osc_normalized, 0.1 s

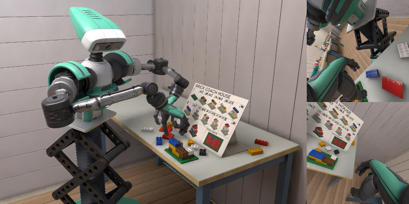R 519 -150 961, 0 1 -100, 79 61 1, 44, tips 15 17 124, 24 77 125, 6 77 125, -10 40 66, -22 39 60. L 360 148 882, 13 -11 -99, 67 75 0, 66, tips 15 -6 124, 24 -87 125, 6 -87 125, -10 -40 66, -21 -40 59. Base. Camera 894 -1172 1426, -40 87 -30, 91 41 -1

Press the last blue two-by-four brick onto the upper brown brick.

[0.000, 0.000, 0.000, 0.000, 0.000, 0.000, 0.07, 0.000, 0.000, 0.000, 0.000, 0.000, 0.000, 0.000, 0.000, 0.000, 0.000, 0.000, 0.000, 0.000, 0.000, 0.000, -0.037, -0.024, -0.068, 0.031, 0.044, -0.140, -0.38, 0.000, 0.000, 0.000, 0.000, 0.000, 0.000, 0.000, 0.000, 0.000, 0.000, 0.000, 0.000, 0.000, 0.000, 0.000, 0.000, 0.000, 0.000]
